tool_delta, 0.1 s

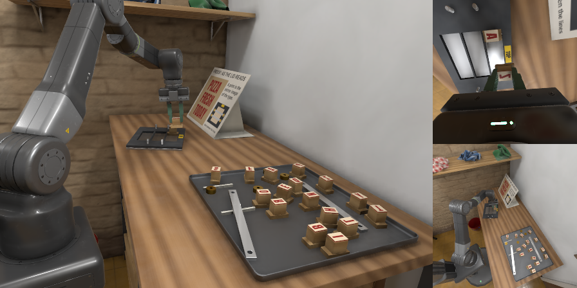R -143 273 1142, 8 100 -1, 100 -8 5, 29. Base. Camera 365, 1 31 95, 100 -5 0

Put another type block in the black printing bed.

R538482514500501500471
